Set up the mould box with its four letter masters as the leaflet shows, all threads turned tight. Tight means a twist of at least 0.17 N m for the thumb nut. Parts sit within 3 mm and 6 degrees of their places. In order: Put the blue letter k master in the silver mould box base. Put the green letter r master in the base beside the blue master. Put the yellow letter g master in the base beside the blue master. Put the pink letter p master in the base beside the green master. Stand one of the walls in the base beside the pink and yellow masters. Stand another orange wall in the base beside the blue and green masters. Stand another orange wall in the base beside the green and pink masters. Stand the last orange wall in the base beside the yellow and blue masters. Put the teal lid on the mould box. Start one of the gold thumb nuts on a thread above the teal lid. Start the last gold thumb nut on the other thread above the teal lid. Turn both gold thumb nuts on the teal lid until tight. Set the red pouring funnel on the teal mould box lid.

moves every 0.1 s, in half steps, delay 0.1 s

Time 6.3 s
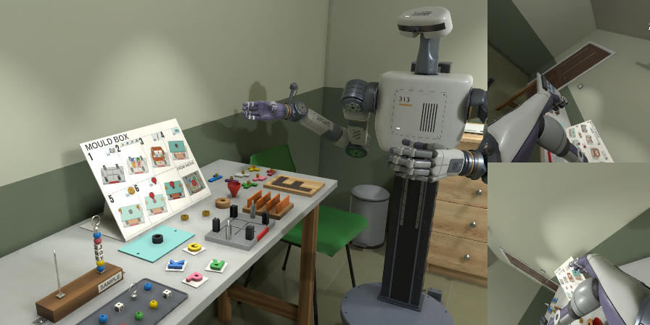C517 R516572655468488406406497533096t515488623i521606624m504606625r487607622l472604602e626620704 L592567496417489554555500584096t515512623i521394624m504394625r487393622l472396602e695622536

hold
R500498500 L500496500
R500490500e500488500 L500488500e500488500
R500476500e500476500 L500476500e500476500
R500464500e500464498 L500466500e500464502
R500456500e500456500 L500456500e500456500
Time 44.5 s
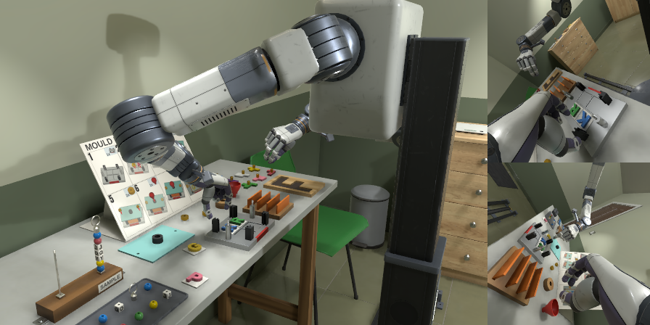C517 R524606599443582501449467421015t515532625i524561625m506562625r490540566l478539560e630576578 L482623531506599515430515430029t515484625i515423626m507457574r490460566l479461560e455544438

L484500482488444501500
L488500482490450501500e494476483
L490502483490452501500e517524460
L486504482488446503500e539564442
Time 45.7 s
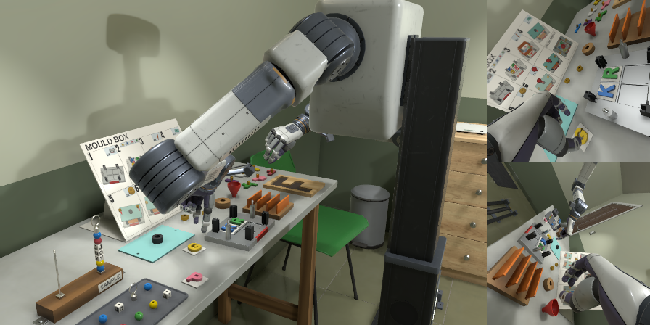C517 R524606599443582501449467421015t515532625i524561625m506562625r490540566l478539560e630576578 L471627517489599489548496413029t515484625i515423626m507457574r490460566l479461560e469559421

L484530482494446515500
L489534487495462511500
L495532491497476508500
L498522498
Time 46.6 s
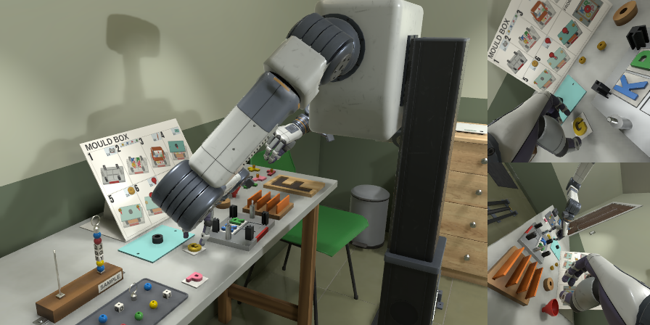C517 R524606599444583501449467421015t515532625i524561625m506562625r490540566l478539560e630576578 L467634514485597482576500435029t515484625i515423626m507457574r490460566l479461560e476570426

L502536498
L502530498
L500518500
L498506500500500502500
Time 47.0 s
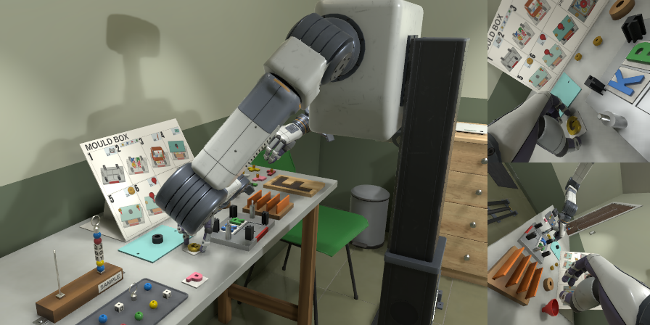C517 R524606599444583501449467421015t515532625i524561625m506562625r490540566l478539560e630576578 L468640513485597482576500435029t515484625i515423626m507457574r490460566l479461560e478572427

hold
hold
L498500500t500494500i500506500
L498498500
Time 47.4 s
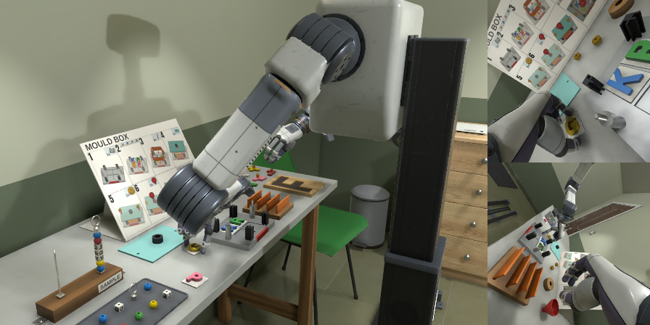C517 R524606599443582501449467421015t515532625i524561625m506562625r490540566l478539560e630576578 L468640514484597482576500435029t515485625i515423626m507457574r490460566l479461560e478572427

Li500506500
L500498498t500499499
Lt501495499i501506499r500500499l500500499
Lt501492498i501508498m500500497r500500497l500500497
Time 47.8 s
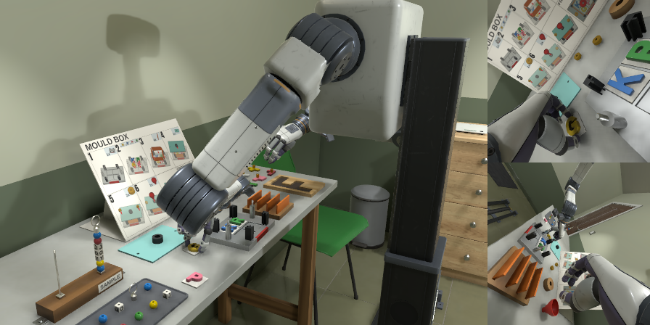C517 R524606599443582501449467421015t515532625i524561625m506562625r490540566l478539560e630576578 L468640513484597482576500435021t515479624i515430626m507457574r490460566l479461560e478572427

L500500500t501494500i501506499
L500496500t500495499m500500497r500500497l501500497
L500476500m500500497r500500497l501499498
L502448502m500500497l501499498e484484498
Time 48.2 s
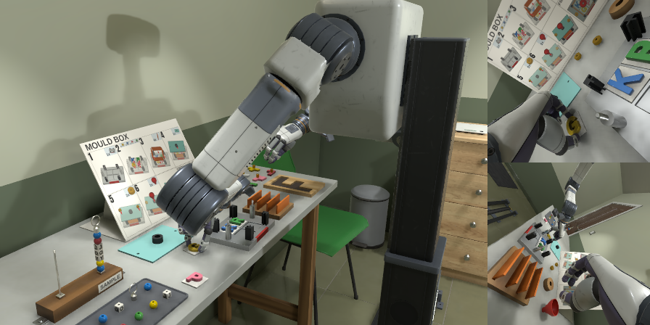C517 R524606599444583501449467421015t515532625i524561625m506562625r490540566l478539560e630576578 L468640513484597482576500435019t515478624i515431625m507456571r490460563l479461556e478572426

L515412512500496500500m500500497r500499498l500499498e479484510
L537390524500492500500e482494530
L572398543500486500500t501494500i501506499m500499498r500499498l500499499
L600424558500480500500t501493499i501507498l500499499
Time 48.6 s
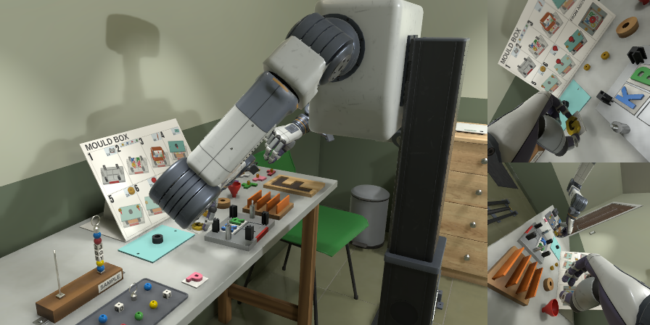C517 R524606599444583501449467421015t515532625i524561625m506562625r490540566l478539560e630576578 L472622516485597482578501438019t515478624i515431625m507456567r490459560l479460554e475569428

L617468568498476500500t501492499i501508498m500499498r500499498l500499498e552560623
L620506572498476500500t501491498i501509498m500500497r500499498e570560625
L602552560498480500500t501490498i501510498r500499498l500499498e574550593
L574582543500486500500t501489498m500500498r499499498e568538556
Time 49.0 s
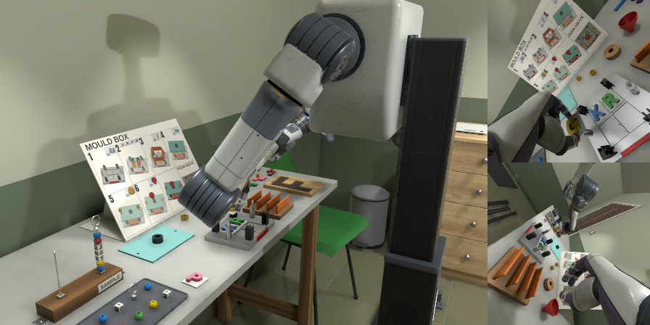C517 R524606599444583501449467421015t515532625i524561625m506562625r490540566l478539560e630576578 L497620530488597479588500452019t515478624i516431625m507455564r490458558l478458552e487582454

L536582518500492500500t501488498i501512498e542522519
L513564506r500499499
L500544500
L500528500t501492499i501508498r500499499
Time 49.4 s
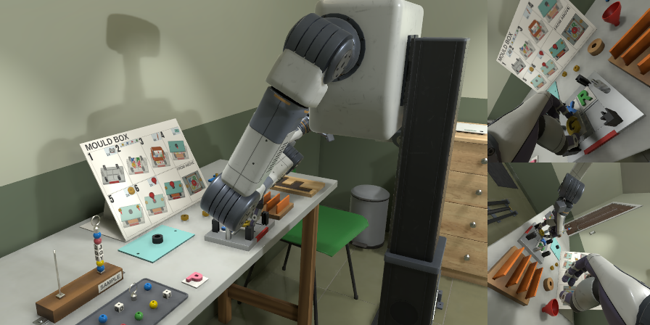C517 R524606599444583501449467421015t515532625i524561625m506562625r490540566l478539560e630576578 L502632533489597478589500455019t515477624i515432626m507455563r490457557l478458551e493585456

L500514500t500496499i500504498m500500501r500500501l500501501
L500506500i500504499m500500502r500501502l501501502
Lm500501503r500501503
Lt501495499i501505499m500501503l501501502
